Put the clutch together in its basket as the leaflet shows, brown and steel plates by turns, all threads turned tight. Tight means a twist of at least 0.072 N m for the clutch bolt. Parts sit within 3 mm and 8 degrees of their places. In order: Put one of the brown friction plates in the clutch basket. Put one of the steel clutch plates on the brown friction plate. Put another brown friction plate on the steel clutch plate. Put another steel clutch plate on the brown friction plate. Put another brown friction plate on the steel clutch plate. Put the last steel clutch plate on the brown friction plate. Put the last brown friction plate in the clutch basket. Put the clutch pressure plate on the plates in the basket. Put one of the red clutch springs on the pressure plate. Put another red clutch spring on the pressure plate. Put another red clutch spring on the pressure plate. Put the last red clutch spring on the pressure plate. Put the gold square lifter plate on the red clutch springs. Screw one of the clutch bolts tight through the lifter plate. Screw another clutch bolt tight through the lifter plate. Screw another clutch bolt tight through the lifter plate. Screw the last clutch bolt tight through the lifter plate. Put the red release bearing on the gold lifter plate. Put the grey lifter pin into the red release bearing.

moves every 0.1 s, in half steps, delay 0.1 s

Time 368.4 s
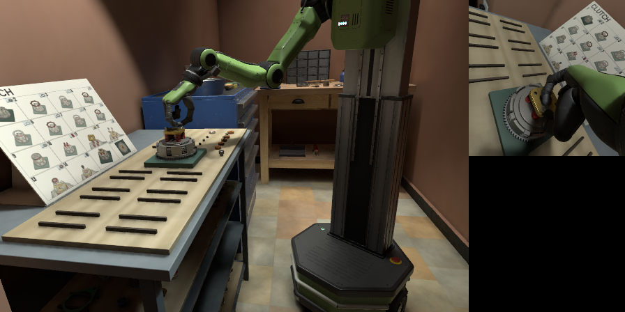C518 R455552471500600500414500449000t514534608i525553608m507545569r490541561e530520531

Rt506509495i496493495
hold
Rt504510495
Rt502500499i500501500
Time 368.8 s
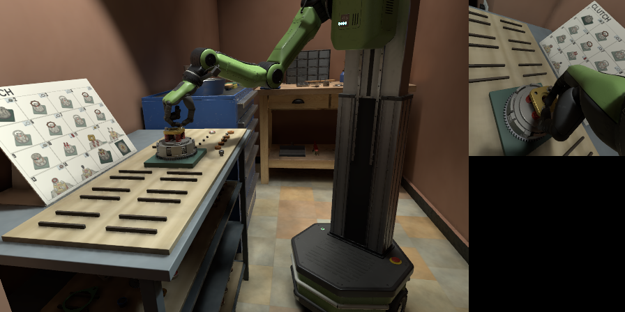C518 R455553471500600500414500449001t518534607i519554608m507545569r490541562e530520531

Rt502499499i500504500
Rt501498499i499505500
Rt498499499i502504499
Rt493500500i505501500
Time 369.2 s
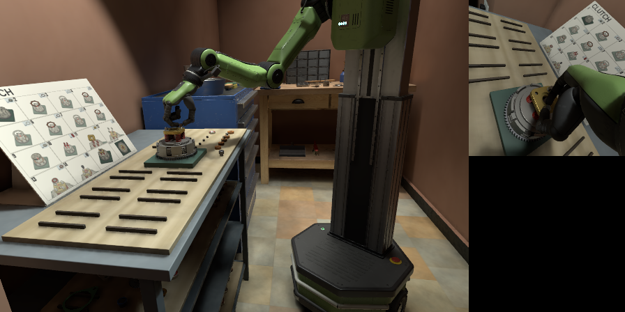C518 R455553471500600500414500449005t520532606i518558608m507545569r490541562e530520531

R498500501t491501500i508498500
Rt492502500i507497500
Rt496503499i502495499m500500501
Rt502507499i498493498
